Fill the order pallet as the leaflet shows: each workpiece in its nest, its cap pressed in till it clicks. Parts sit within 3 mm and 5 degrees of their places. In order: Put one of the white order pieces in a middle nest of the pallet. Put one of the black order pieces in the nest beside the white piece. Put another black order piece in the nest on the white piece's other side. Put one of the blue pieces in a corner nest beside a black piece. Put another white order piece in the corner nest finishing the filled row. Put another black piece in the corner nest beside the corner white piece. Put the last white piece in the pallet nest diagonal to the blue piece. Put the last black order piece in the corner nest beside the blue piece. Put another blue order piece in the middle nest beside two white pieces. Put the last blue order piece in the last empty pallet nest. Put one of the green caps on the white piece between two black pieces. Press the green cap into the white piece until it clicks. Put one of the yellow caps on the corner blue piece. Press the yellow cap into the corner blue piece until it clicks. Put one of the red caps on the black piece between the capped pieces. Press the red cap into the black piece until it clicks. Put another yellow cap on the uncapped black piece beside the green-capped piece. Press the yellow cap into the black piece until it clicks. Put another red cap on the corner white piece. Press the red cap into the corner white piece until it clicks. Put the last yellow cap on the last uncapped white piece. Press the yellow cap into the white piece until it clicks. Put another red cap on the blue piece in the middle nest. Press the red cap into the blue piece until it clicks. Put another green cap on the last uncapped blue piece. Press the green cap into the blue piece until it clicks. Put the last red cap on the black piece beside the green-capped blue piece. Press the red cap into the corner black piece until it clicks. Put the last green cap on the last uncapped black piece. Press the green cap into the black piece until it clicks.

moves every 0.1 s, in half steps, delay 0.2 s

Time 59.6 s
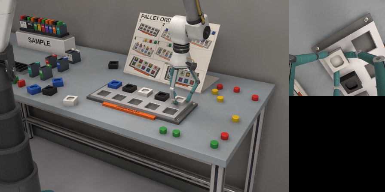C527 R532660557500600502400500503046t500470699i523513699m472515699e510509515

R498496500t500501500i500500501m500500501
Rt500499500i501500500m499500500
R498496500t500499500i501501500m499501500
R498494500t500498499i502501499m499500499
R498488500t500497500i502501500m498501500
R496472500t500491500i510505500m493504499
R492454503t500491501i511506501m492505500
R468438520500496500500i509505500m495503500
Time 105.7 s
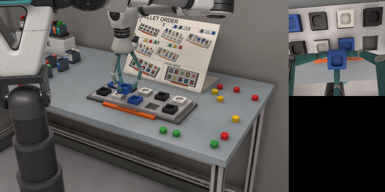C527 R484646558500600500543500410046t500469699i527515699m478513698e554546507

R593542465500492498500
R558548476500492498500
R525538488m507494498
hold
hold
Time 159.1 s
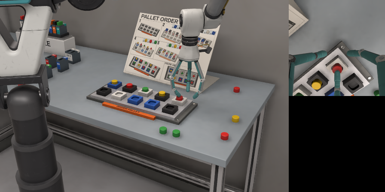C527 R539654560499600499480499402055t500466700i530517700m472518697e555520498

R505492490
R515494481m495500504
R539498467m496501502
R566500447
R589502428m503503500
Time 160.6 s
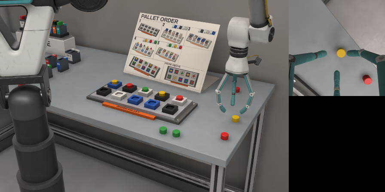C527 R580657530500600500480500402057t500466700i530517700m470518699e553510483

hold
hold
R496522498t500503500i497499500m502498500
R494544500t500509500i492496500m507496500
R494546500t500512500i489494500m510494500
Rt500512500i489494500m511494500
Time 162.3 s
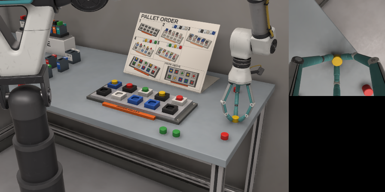C527 R581664529500600500480500402021t500484699i515509700m484509699e555515485

R441422510i489494496m510494497
R404430517t500508498
R380450523
R364472526
R356486527
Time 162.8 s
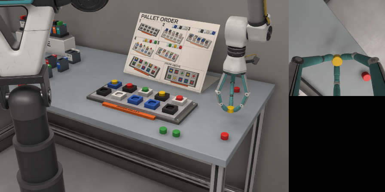C527 R571652531501600500480500402021t500484699i514509700m484509699e551503484

R355494529
R353496531e493498562
R355498537e498510560
R355498539e504524554
R356498544
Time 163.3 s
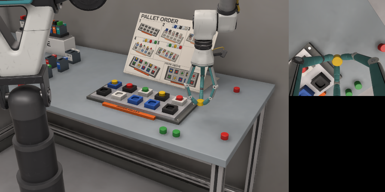C527 R543650537501600500480500402021t500484699i514509700m484509700e548498496

R358500548
R360500554500500502500
R364500556
R371498559
R379498559
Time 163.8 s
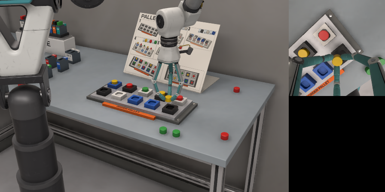C527 R514650547500600500480500402021t500484699i514509700m484509700e552511504

R387498560
R391496560e492752493
R391498562e463748515
R385500566t500507498m511494496e434722547
R385506564
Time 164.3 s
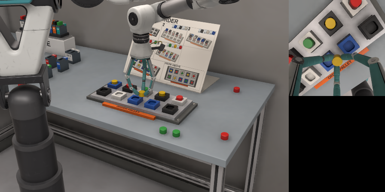C527 R491650559499600499480499402021t500484699i514509700m484509700e554556504

R402512553500500498500
R429514537
R460510519
R481506507502500498500
hold
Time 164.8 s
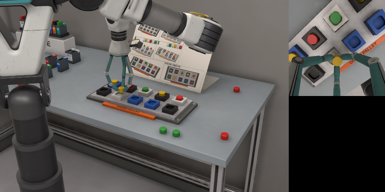C527 R472652570500600499480499402021t500484699i514509700m484509699e540584515

hold
hold
R500500498
R502504498
R502508498
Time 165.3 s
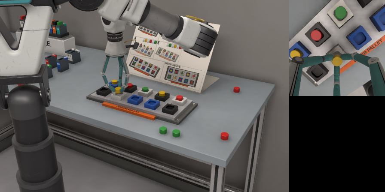C527 R471653571501600500480500402021t500484699i514509700m484509699e540585515

R500512498
R498512498
R498512498
hold
hold
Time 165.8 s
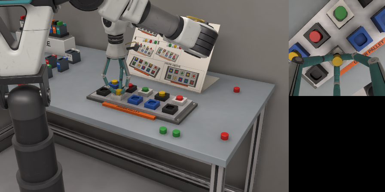C527 R472655571501600500480500402021t500484699i514509700m484509699e540585515

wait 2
Rt500504499i494497498m506497498
R498496498t500501500i500500501m500500501
R498494498t500499500i501500500m499500500
Rt500498500i501501500m499501500
R498492498t500498499i502501499m498501499
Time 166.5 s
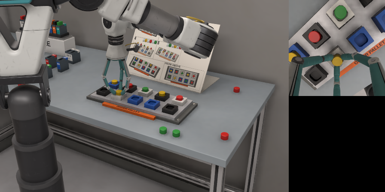C527 R472656571501600500480500402023t500484700i515510700m483510700e540585514

R498490498t500497500
R496482494t500491500i507504500m493504500
R495476486t500486500i511506500m489506500
R489478461t500487500i512506500m489506500
R484486439m494503500
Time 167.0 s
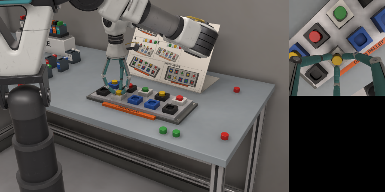C527 R472655571501600500480500402032t500478699i519511700m480512699e540585515

R484500443
R491510463
R495518486
R498522496
hold
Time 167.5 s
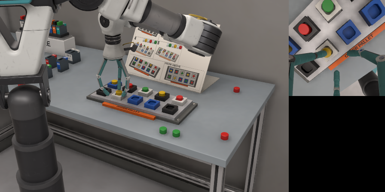C527 R470653562501600500480501402057t500465699i530517700m470517699e542583512

R498516496
Rt500499501
Rt500498502
hold
Rt500497502
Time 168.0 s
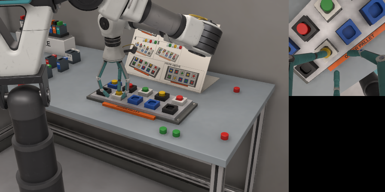C527 R470654562501600502480502402056t500466698i531517700m470517699e542583511

R498506496t500497502
R498494498
R502482498t500497502
R512472501
R538466497
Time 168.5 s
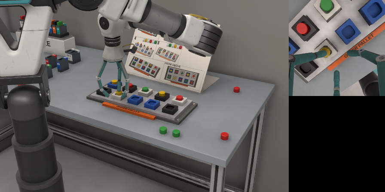C527 R470654562501600501480501402058t500464700i531517700m470517699e542583511

R577468492t500501499
R611478486t500502499
R633486486
R639492486
R641494488
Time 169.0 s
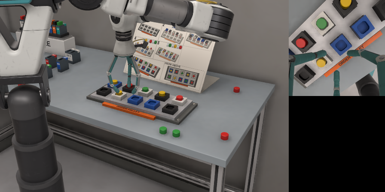C527 R486649561501600500480500402057t500465700i531517700m470517700e552562505

R641494490500500500500
R643494494
R646494499
R650494505
R649494513
